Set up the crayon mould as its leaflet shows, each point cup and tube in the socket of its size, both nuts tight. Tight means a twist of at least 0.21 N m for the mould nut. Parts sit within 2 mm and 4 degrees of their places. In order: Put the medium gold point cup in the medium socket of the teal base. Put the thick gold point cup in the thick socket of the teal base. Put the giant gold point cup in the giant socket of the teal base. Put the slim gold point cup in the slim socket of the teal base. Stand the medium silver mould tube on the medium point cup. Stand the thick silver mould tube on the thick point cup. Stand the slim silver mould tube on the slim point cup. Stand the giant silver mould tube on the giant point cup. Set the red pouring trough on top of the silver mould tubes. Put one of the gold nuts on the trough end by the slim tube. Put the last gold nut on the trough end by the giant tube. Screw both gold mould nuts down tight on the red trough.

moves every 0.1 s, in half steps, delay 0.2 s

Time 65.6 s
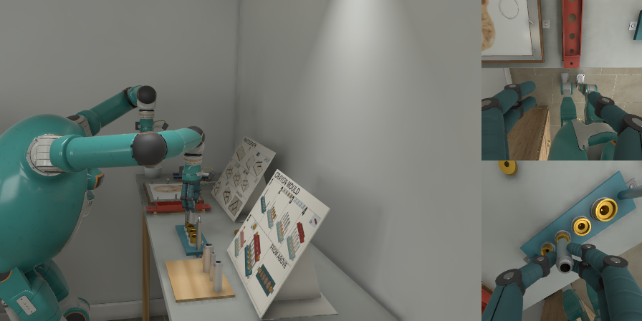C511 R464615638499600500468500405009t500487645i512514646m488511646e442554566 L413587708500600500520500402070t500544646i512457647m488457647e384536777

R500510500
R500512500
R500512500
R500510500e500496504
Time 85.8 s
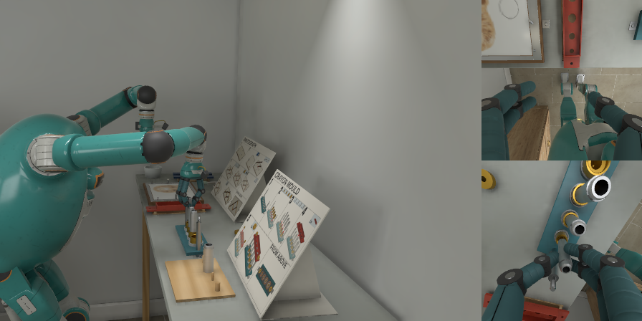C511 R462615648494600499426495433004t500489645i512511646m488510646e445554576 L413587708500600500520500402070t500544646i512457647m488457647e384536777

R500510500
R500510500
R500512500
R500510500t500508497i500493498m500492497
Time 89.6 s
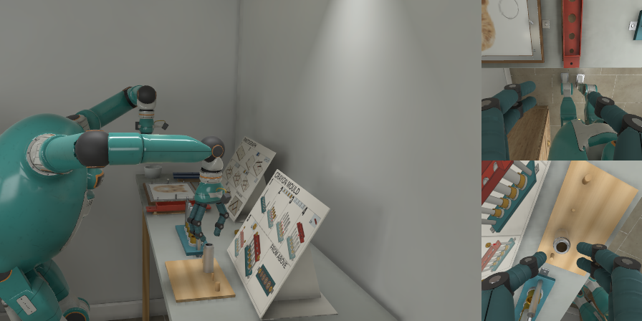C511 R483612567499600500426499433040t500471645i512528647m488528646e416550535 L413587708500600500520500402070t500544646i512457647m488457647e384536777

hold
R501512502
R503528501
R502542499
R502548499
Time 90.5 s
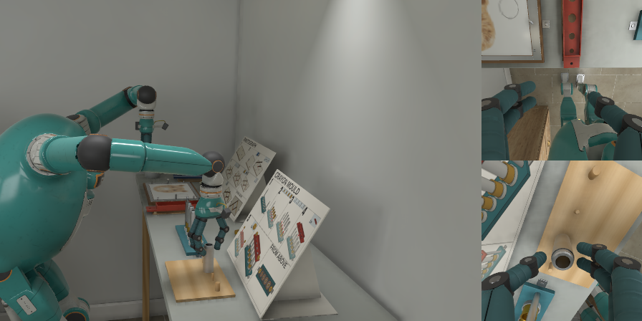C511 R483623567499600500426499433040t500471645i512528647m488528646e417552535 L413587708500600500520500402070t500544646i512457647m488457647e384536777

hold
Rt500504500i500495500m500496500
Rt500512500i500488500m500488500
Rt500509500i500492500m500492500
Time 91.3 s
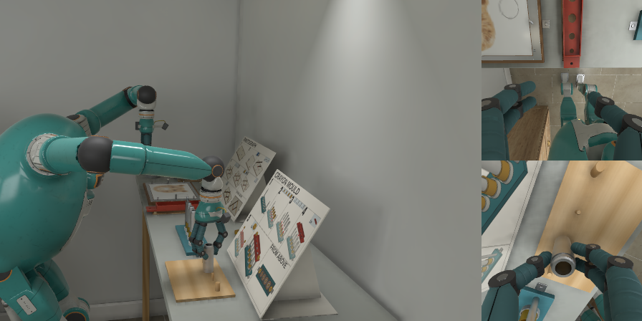C511 R483625567499600500426499433023t500480645i512520646m488519646e417553535 L413587708500600500520500402070t500544646i512457647m488457647e384536777

Rt500526487i500476491m500479491
hold
hold
R500482500
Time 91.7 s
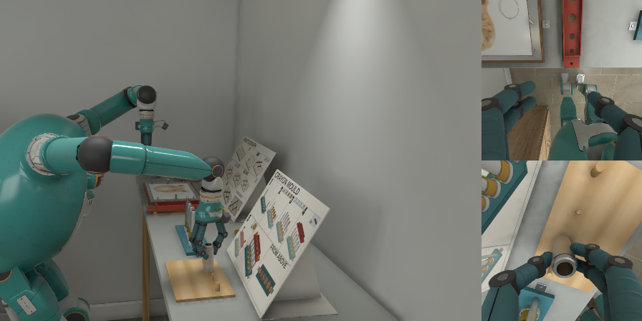C511 R483625567499600500426499433019t500482644i512519646m488518646e417553535 L413587708500600500520500402070t500544646i512457647m488457647e384536777

R499462503
R498444508
R495432519
R488424548
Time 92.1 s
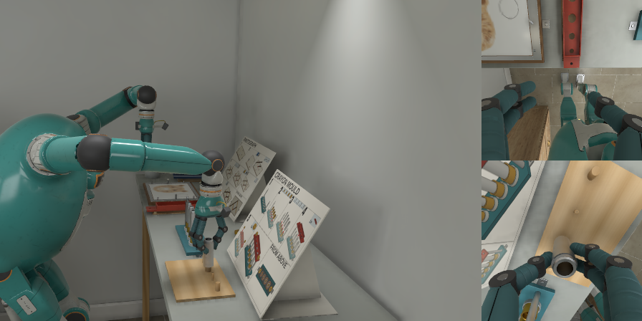C511 R483620567499600500426499433019t500482644i512519646m488518646e417552535 L413587708500600500520500402070t500544646i512457647m488457647e384536777

R481422577
R475426594500500500500
R473432600e526476531
R474440597e532478537
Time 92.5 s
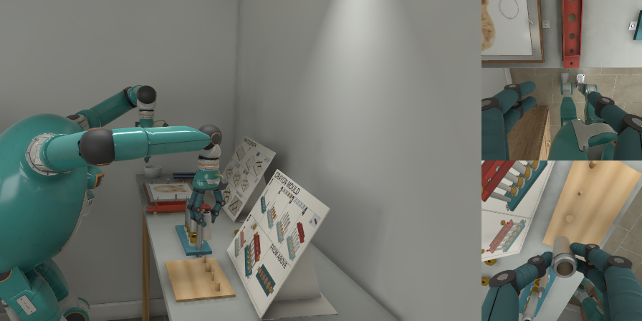C511 R480603580499600500426499433019t500482644i512519646m488518646e418548536 L413587708500600500520500402070t500544646i512457647m488457647e384536777

R475452591
R479478582
R483500571
R485532559
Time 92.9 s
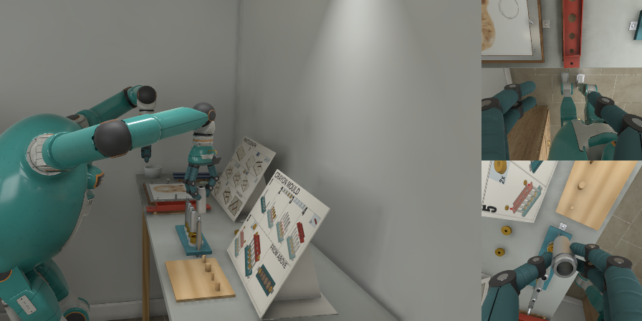C511 R475591600500600499426499433019t500482644i512519646m488518646e424544544 L413587708500600500520500402070t500544646i512457647m488457647e384536777

R488558548
R492580532
R495588519
R499572510e504518500
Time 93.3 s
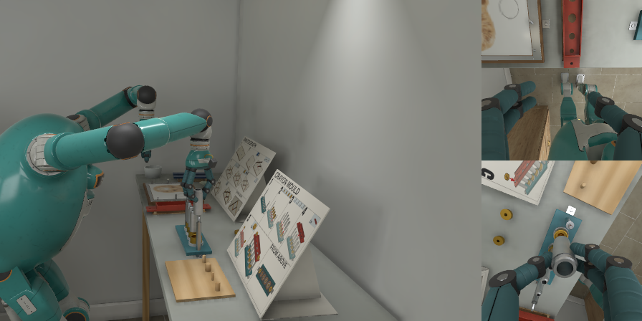C511 R471600613499600499426499433019t500482644i512519646m488518646e430547550 L413587708500600500520500402070t500544646i512457647m488457647e384536777

R500548504e503508501
R500522500e502508499
Re502510499
hold
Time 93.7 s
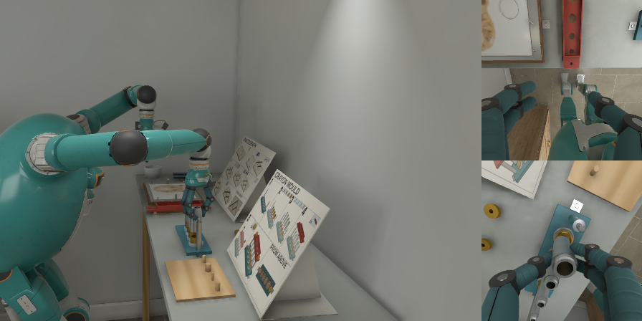C511 R471615615499600500426499433019t500482644i512519646m488518646e432551551 L413588708500600500520500402070t500544646i512457647m488457647e384535777

R500498500
hold
R497504499
R495506498
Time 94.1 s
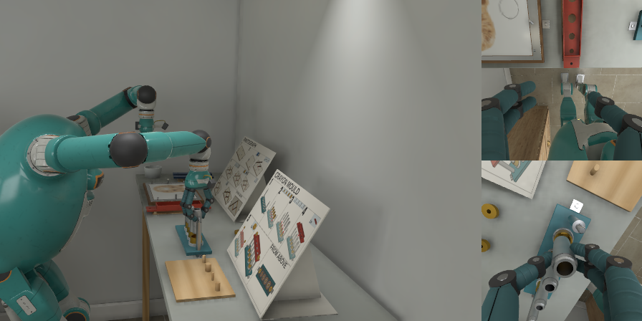C511 R471615614499600500426499433019t500482644i512519646m488518646e432552550 L413587708500600500520500402070t500544646i512457647m488457647e384536777

R496508497
R499508498
R500510500
R500510500
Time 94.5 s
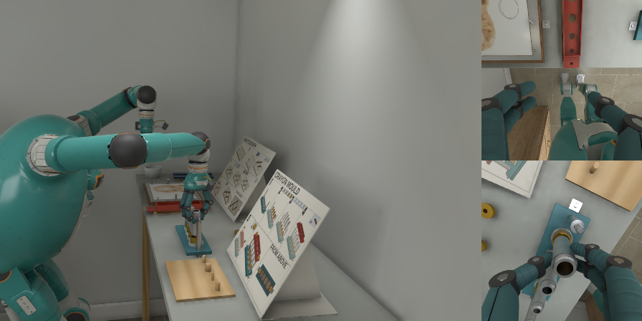C511 R470616614499600500426499433019t500482644i512519646m488518646e432553550 L413587708500600500520500402070t500544646i512457647m488457647e384536777

R500510500t500525488i500476489m500479491
R500510500
R500510500
R500510500
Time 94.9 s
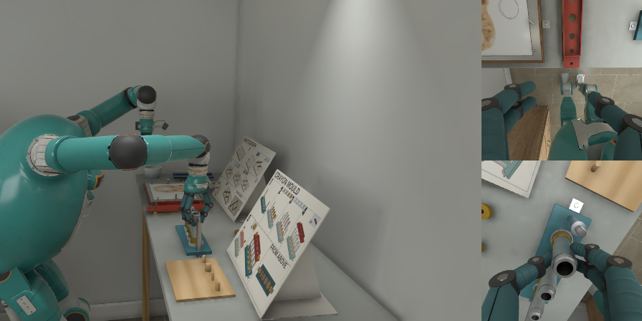C511 R470618614499600500426499433019t500482644i512519646m488518646e432553550 L413587708500600500520500402070t500544646i512457647m488457647e384536777

hold
R500502500
hold
hold
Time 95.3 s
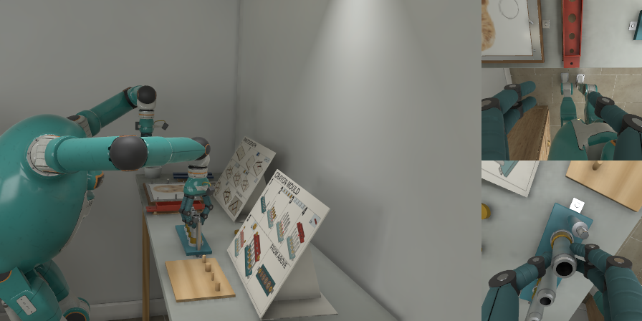C511 R470620614499600500426499433019t500482644i512518646m488518646e432554550 L413587708500600500520500402070t500544646i512457647m488457647e384536777

hold
hold
hold
hold
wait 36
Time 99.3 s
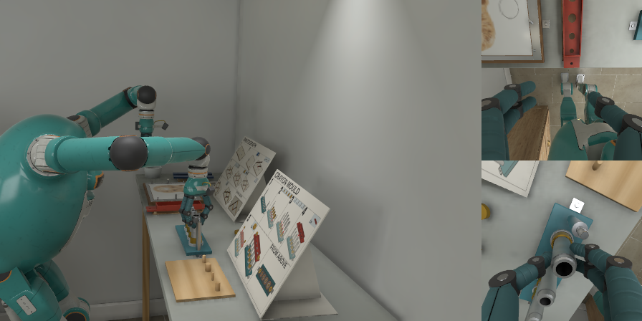C511 R470620614499600500426499433019t500482644i512518646m488518646e432554550 L413587708500600500520500402070t500544646i512457647m488457647e384536777

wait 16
Rt500513495i500487495m500489496 L494500515
R500500500t500501500i500499500m500499500 L487500530
R500498500t500499500i500501500m500501500 L476498552
R500498500t500498500i500503500m500503500 L468496570e416502538
R500496500t500498499i500504500m500504500 L462498588
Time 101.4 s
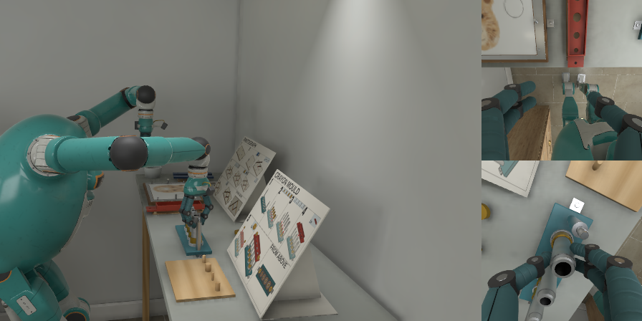C511 R470620614499600500426499433022t500479645i512519646m488518646e432554550 L411587712500600500520500402070t500544646i512457647m488457647e381537779

R500494500t500494500i500508500m500507500 L456498598
R498484501t500493500m500507500 L454498603
R498466501 L456496602502500499500
R499454503500498500500 L459496591
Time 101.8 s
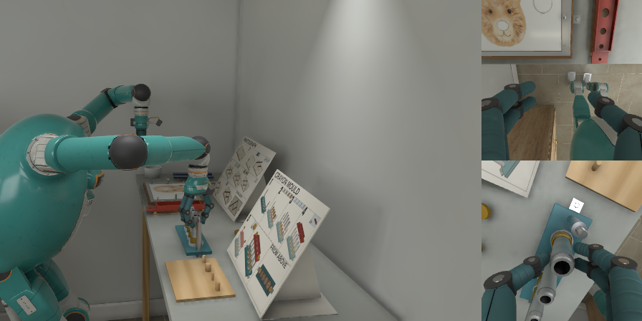C511 R470619614499600500426499433032t500475645i512525646m488524646e432554550 L403587732500600499520499402070t500544646i512457647m488457647e358539788

R499448507500494500500t500495501i500504500m500505501 L465496577
R493452529500488500500t500487501i500512500m500513501 L475498557
R484462554500480500500i500512500m500513500 L483500539
R478474581500474500500m500509500e532490553 L493500520
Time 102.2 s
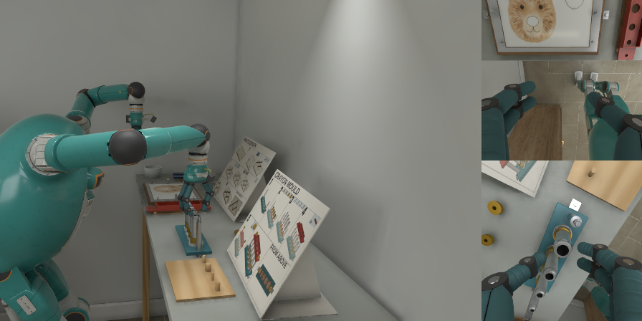C511 R470608615500600500428500431044t500469645i512530646m488530646e432550550 L395586751500600500520500402070t500544646i512457647m488457647e332541789

R472484602500468500500e539492570
R471490612500466500500e541494587
R470492615500466500500
R470492615501466502500 L500500500
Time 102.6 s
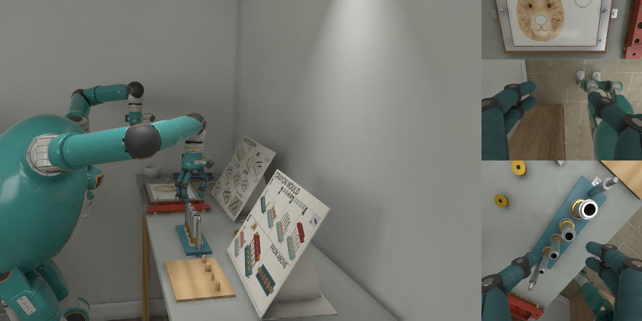C511 R465603635500600500444500417064t500459646i512540646m488540647e438548561 L393586755500600500520500402070t500544646i512457647m488457647e327541788

R469496613501466502500
R469492613502466499500
R467494614502466499500
R467496614500466500500
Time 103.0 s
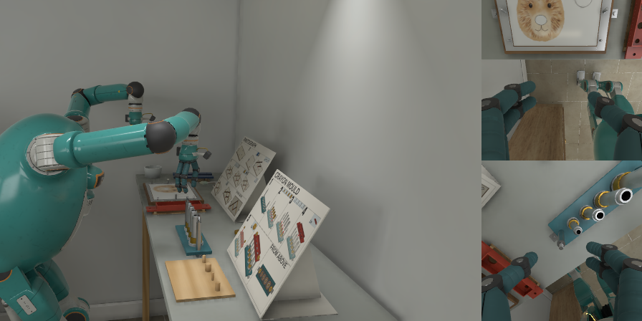C511 R458602660499600500467499405065t500459646i512540646m488541647e446548583 L393586755500600500520500402070t500544646i512457647m488457647e327540788

R469500613500466500500
R472506610502468499500
R473516604502468499500
R475526594502470499500
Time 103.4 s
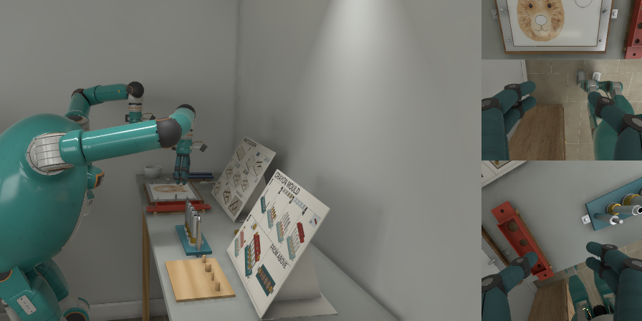C511 R451601685499600499493499400065t500459646i512540646m488541647e447549608 L393586755500600500520500402070t500544646i512457647m488457647e327540788

R477536582502472499500
R482550563502476499500
R489560545500478500500
R494554526500482500500
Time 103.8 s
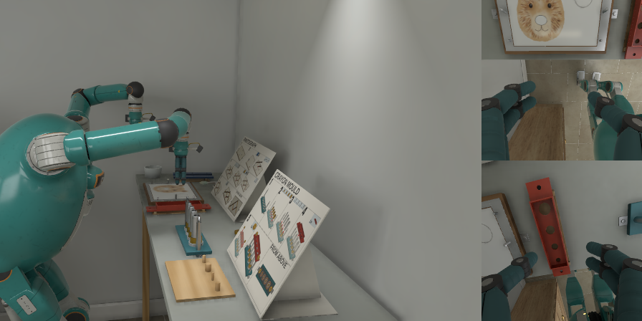C511 R446608705500600499515499401065t500459646i512540646m488541647e442552628 L393586755500600500520500402070t500544646i512457647m488457647e327540788

R497540511502488499500
R499522503502494499500
hold
hold
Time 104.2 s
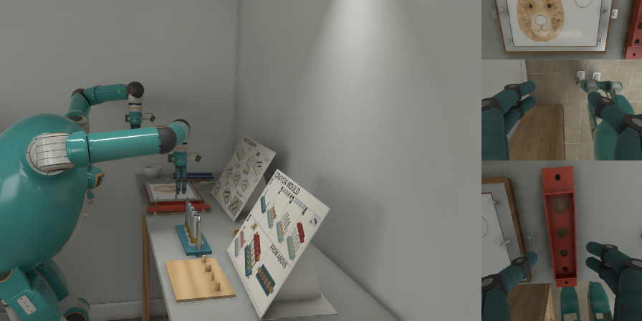C511 R445618710500600499527499404065t500459646i512540646m488541647e440558635 L393586755500600500520500402070t500544646i512457647m488457647e327540788

R500516500
R499534498500498500500
R498550497500496500500
R500558496500496500500
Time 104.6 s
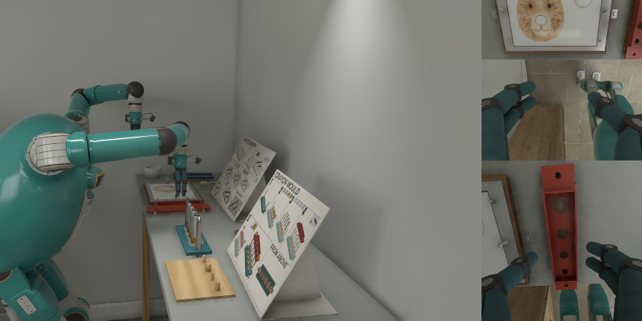C511 R445621709500600499527499404065t500459646i512540646m488541647e440560635 L393586755500600500520500402070t500544646i512457647m488457647e327540788

R499554498
R500542500
R500522500
hold
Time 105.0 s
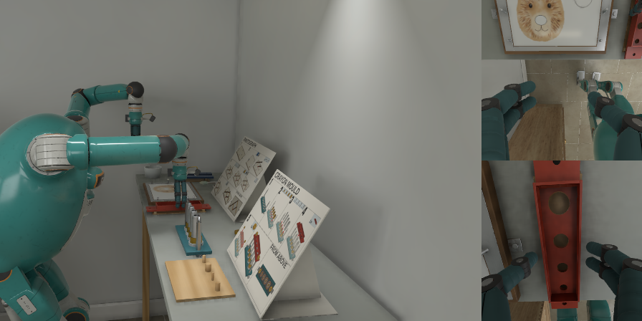C511 R444632709500600499529500404065t500459646i512540646m488541647e441566634 L393586755500600500520500402070t500544646i512457647m488457647e327541788

hold
Rt500504500i500496500m500496500
Rt500511500i500489500m500488500
Rt500507499i500495500m500495500
Rt500502500m500498500
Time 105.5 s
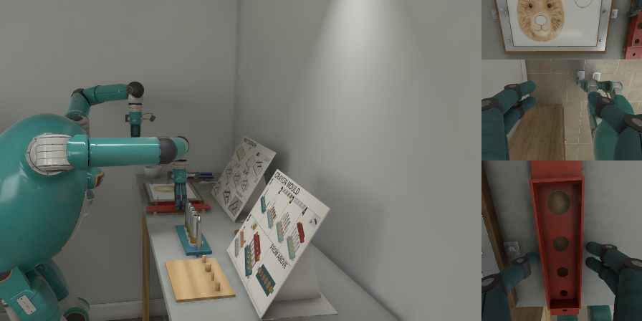C511 R444634709500600499529500404061t500461646i512539646m488539647e441567634 L393586755500600500520500402070t500544646i512457647m488457647e327540788

Rt500502500i500499500m500498500
Rt500513497i500490498m500490498
Rt500523494i500483497m500482496
Rt500527491i500480495m500479494
hold
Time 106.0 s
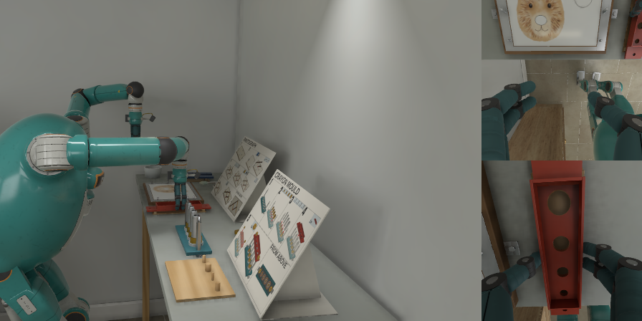C511 R444634709500600499529500404047t500468645i512532646m488532647e441567634 L393586755500600500520500402070t500544646i512457647m488457647e327540788

Ri500480495m500479494
Rt500525492m500480495
Rt500524492i500481495
hold
R498496501t500523493i500481496
R498484501
R499466498500504500500i500482496m500481496
R502446495500514500500
R501430490500526500500
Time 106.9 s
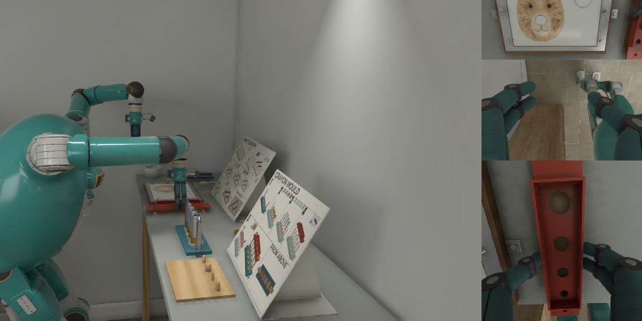C511 R444632709500600499529499404046t500469645i512532646m488532646e441567635 L393586755500600500520500402070t500544646i512457647m488457647e327541788

R501422477500536500500e510450472
R499422462500540500500e513448458
R502428446500540500500t500522494i500483496m500482496e517456447
R501438436501538502500e518462433
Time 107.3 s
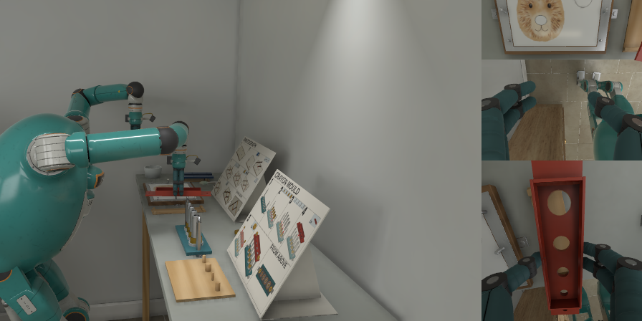C511 R444617705500600500508500400046t500469645i512532646m488532647e442558631 L393586755500600500520500402070t500544646i512457647m488457647e327541788

R503452423501540502500t500521494
R504460416498542501500
R502468412498542501500
R502476409498542501500
